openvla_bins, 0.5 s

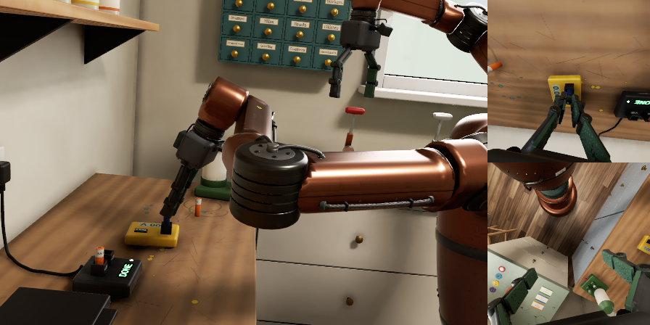R 271 -163 1265, -9 97 22, -72 9 -69, 138. L -158 97 1098, -45 84 30, -27 19 -94, 13. Camera 444, 9 -97 -22

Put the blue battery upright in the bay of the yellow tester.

128 128 128 128 128 128 255 128 133 129 128 128 128 0
